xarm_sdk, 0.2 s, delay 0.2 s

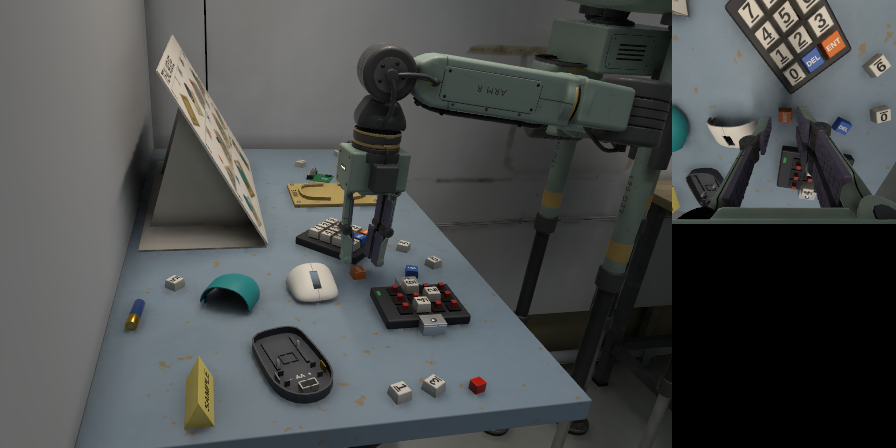R 689 367 44, 5 4 -100, -98 -20 -6, 30. Base. Camera 843 1054 396, -15 -90 -41, -99 13 7
arm.set_servo_cartesian([688.8, 366.7, 44.2, -176.8, 1.9, -78.3])
arm.set_gripper_position(214)
base.move(0.0, 0.0, 0.0)

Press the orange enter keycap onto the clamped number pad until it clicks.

arm.set_servo_cartesian([691.2, 365.3, 34.3, -179.7, -0.1, -78.3])
